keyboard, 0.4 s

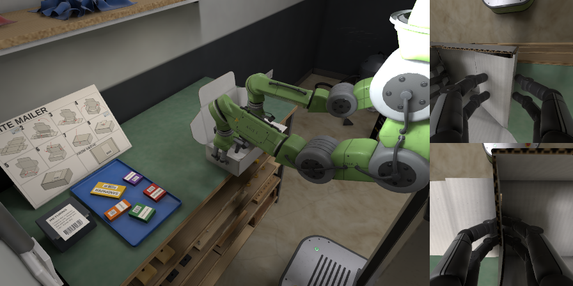R 148 710 933, 0 100 0, -62 0 -78, 0, tips 18 -6 146, 18 6 146, -18 7 145, -18 -5 145. L 26 656 753, 6 96 29, -63 26 -74, 45, tips 18 30 147, 18 -31 146, -18 -29 146, -18 29 146. Base. Camera 727, -2 62 78, 100 4 0

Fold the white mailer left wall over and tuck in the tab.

L> a3 f17 s3 k5 j4 x13 thumb 0 -1 0 index 0 2 0 middle 0 1 0 ring 0 -2 0
